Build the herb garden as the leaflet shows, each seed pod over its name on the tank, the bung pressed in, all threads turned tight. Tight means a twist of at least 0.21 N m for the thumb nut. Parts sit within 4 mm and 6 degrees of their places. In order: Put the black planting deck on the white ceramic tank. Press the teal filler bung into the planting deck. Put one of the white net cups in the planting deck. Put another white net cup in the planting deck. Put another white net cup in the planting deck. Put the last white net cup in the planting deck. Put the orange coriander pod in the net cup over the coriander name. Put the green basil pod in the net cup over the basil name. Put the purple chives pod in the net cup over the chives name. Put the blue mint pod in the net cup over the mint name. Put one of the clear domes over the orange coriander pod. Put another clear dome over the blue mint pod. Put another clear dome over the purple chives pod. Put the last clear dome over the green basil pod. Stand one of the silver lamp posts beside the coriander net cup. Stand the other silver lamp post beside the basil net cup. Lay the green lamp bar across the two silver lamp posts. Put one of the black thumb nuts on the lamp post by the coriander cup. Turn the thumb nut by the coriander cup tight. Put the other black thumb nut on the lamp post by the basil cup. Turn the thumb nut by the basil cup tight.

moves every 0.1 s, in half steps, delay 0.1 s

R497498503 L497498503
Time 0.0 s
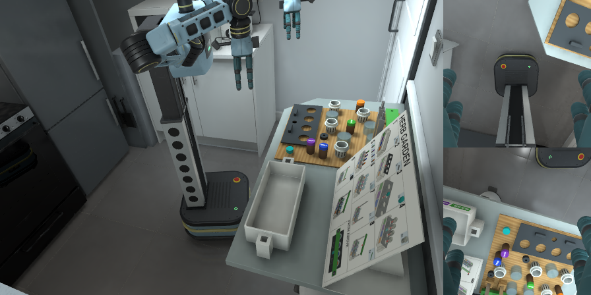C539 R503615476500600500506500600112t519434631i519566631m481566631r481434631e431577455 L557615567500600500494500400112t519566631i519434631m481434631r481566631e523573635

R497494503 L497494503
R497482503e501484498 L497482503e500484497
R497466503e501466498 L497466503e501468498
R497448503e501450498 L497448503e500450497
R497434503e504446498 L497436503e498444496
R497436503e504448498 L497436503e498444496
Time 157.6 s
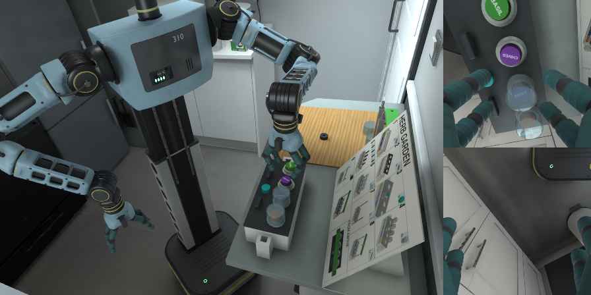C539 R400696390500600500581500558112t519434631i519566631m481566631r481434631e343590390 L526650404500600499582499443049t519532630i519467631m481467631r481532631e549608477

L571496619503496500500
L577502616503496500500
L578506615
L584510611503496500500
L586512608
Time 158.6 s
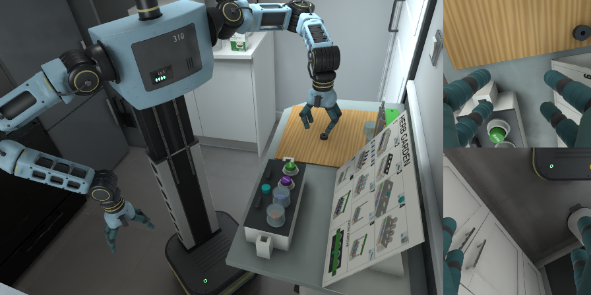C539 R400696390500600500581500558112t519434631i519566631m481566631r481434631e343590390 L561652450499600499585500447050t518533631i519467631m481467631r481533631e555587526

L605524580501496498500
L608526577501496498500
L611528574501496498500
L613528568
L614530564501496498500
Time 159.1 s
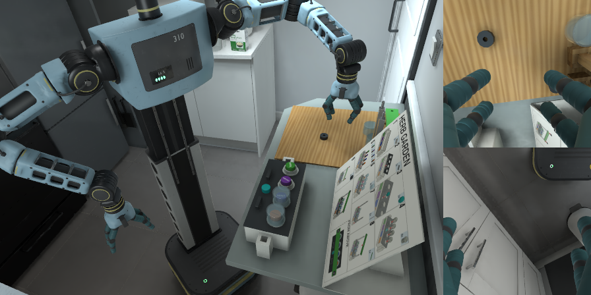C539 R400696390500600500581500558112t519434631i519566631m481566631r481434631e343590390 L584657467499600500586501450050t518533631i519467631m481467631r481533631e553580533

L614532558500496497500
L612534554500496497500
L600534544
L583532535501498498500
L557526523501498498500
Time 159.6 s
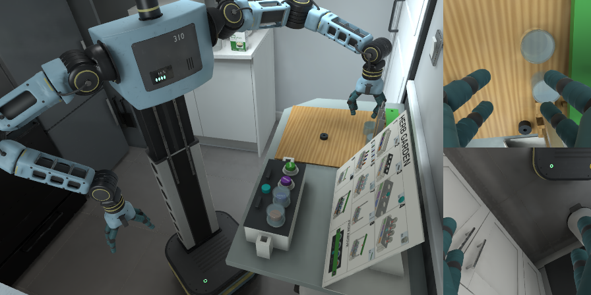C539 R400696390500600500581500558112t519434631i519566631m481566631r481434631e343590390 L608664479499600500588500452050t518533631i519467631m481467631r481533631e554587528

L535522514
L516512506
hold
hold
hold
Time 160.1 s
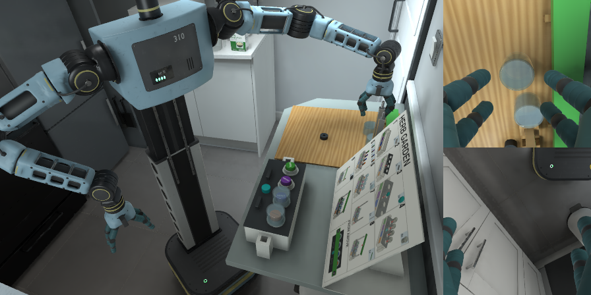C539 R400696390500600500581500558112t519434631i519566631m481566631r481434631e343590390 L617669482500600500588501452050t518533631i519467631m481467631r481533631e555593522

hold
hold
L496498499
L494498498
hold
hold
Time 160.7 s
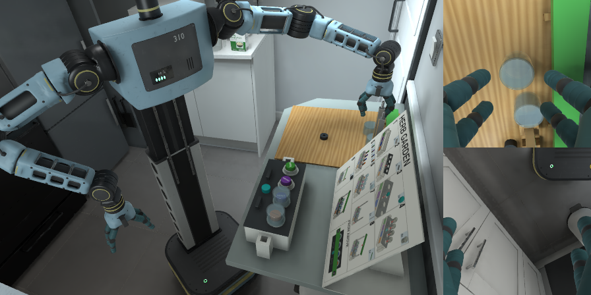C539 R400696390500600500581500558112t519434631i519566631m481566631r481434631e343590390 L617669482500600500588500452050t518533631i519467631m481467631r481533631e555593522

hold
L497510500
L497524500
L497544500
L497558500
L497560500
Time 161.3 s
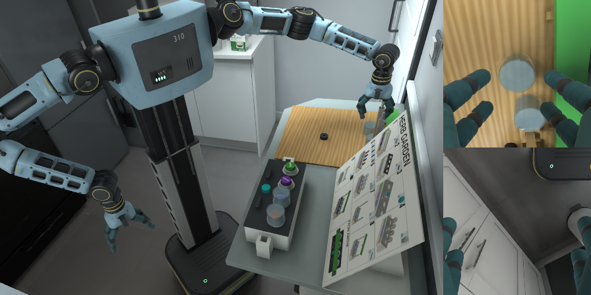C539 R400696390500600500581500558112t519434631i519566631m481566631r481434631e343590390 L617672481500600500588500452050t518533631i519467631m481467631r481533631e555594521

L499552502
L497536503
L497524503
L497512503
hold
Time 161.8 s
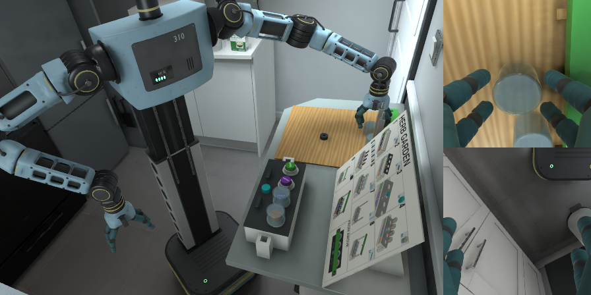C539 R400696390500600500581500558112t519434631i519566631m481566631r481434631e343590390 L617682481500600500588501453050t518533631i519467631m481467631r481533631e555599517

hold
Lt500494500i500506500m500506500r500494501
L498498499t500488500i500512500m500512500r500488501
Lt500488500i500512500m500512500
Lt500497499i500505499m500505499r500496499
